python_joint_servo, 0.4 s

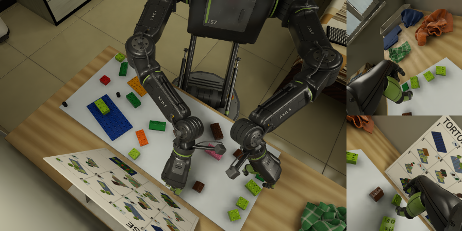R joints 86 10 -94 56 57 -64 62, 682 -56 61, 0 -1 -100, 99 -11 0, 32, tips 15 14 124, 15 79 125, 6 44 74, -10 40 66, -21 39 60. L joints 99 12 -108 57 72 -95 111, 634 179 117, -1 0 -100, -38 -93 0, 32, tips 15 -14 124, 15 -79 125, 6 -44 75, -10 -40 66, -22 -39 59. Torso joints 311. Base. Camera 863 -64 877, -46 -7 -89, -20 98 3
right.servo_j([1.505, 0.170, -1.635, 0.969, 0.992, -1.110, 1.074])
right.gripper.move(0.032)
right.move_thumb(0.015, 0.014, 0.124)
right.move_index(0.015, 0.079, 0.125)
right.move_middle(0.006, 0.044, 0.074)
right.move_ring(-0.010, 0.040, 0.066)
right.move_little(-0.021, 0.039, 0.060)
left.servo_j([1.730, 0.217, -1.889, 1.001, 1.255, -1.658, 1.941])
left.gripper.move(0.032)
left.move_thumb(0.015, -0.014, 0.124)
left.move_index(0.015, -0.079, 0.125)
left.move_middle(0.006, -0.044, 0.075)
left.move_ring(-0.010, -0.040, 0.066)
left.move_little(-0.022, -0.039, 0.059)
torso.move(0.311)
base.move(0.000, 0.000, 0.000)

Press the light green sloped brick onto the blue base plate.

right.servo_j([1.481, 0.163, -1.640, 0.956, 0.970, -1.096, 1.095])
right.gripper.move(0.026)
right.move_thumb(0.015, 0.019, 0.124)
right.move_index(0.015, 0.074, 0.125)
right.move_ring(-0.010, 0.040, 0.065)
right.move_little(-0.022, 0.039, 0.059)
left.servo_j([1.730, 0.217, -1.889, 1.000, 1.255, -1.657, 1.940])
left.move_thumb(0.015, -0.015, 0.124)
left.move_little(-0.021, -0.039, 0.059)
